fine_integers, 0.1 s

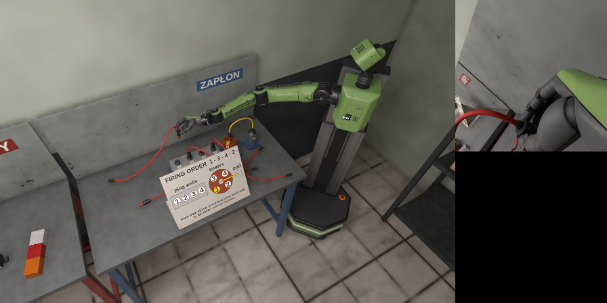R 474 -832 248, 92 -28 -26, -29 -96 0, 16, tips 14 31 124, 23 62 125, 7 63 125, -10 43 55. Base. Camera 1409 -131 1348, -61 -27 -75, -40 92 -1
47413,-83232,24780,23307,-3438,17918,1605,1438,3147,12399,2304,6166,12498,675,6338,12479,-988,4317,5546,0,0,0

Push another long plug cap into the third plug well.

47774,-81535,22956,24309,-1769,18571,101,1628,5213,11701,2163,5135,12154,576,5339,11980,-986,4321,5539,-1,0,-6
